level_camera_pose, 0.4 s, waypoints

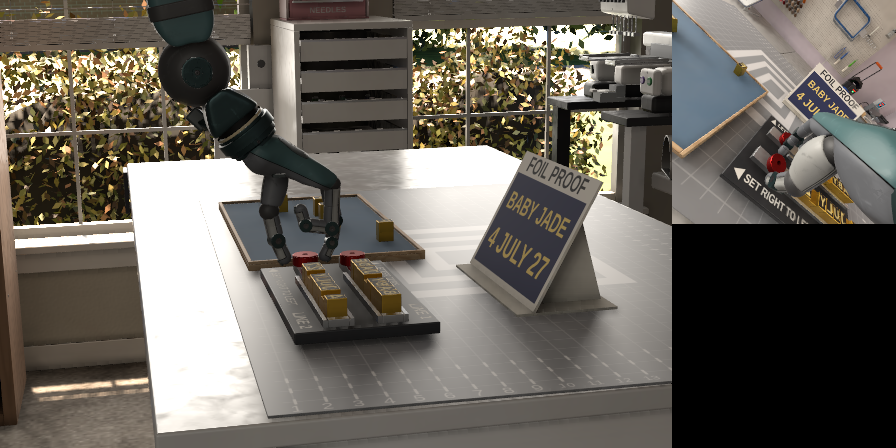R -41 301 1215, 0 100 0, 98 0 20, 17, tips 15 25 125, 17 71 126, 7 43 70. Base. Camera 348, 0 22 98, 100 2 0
R490575554500600500598500520017t500500500i500500500m500500500 B500500500

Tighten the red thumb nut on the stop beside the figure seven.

R490575554500600500598500519001t486513499i513488499m500500499
